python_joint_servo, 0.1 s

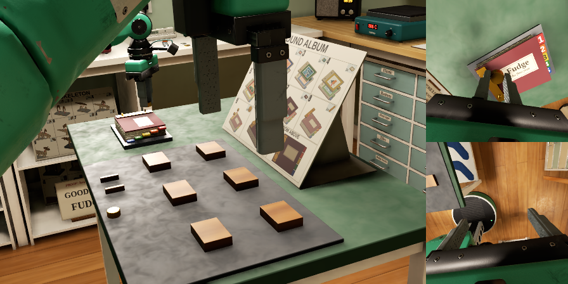R joints 170 51 -131 93 -45 115 -145, 411 -372 334, 0 0 -100, 0 -100 0, 110. L joints 136 65 -128 79 107 -98 148, 574 564 85, 0 -1 -100, -66 -75 0, 24. Torso joints 372. Camera 234 -752 474, 35 86 -36, 92 -40 -6
right.servo_j([2.965, 0.883, -2.283, 1.622, -0.778, 2.008, -2.532])
right.gripper.move(0.110)
left.servo_j([2.374, 1.130, -2.232, 1.383, 1.867, -1.709, 2.579])
left.gripper.move(0.024)
torso.move(0.372)

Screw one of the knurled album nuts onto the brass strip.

right.servo_j([2.964, 0.883, -2.283, 1.622, -0.778, 2.008, -2.531])
left.servo_j([2.333, 1.149, -2.207, 1.330, 1.829, -1.707, 2.513])
left.gripper.move(0.000)
